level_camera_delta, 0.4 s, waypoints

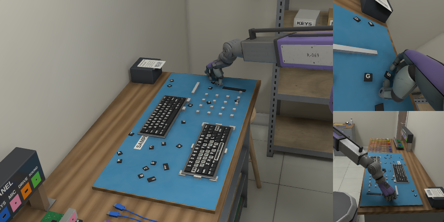R 141 860 1547, 0 100 1, -51 0 86, 12, tips 17 26 104, 17 69 105, 6 36 87, -9 31 78, -18 32 71. Base. Camera 872, -4 54 84, 100 8 0

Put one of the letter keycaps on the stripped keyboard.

R501501500500500500493t500504500i501495500m500500500r500499500l500500500
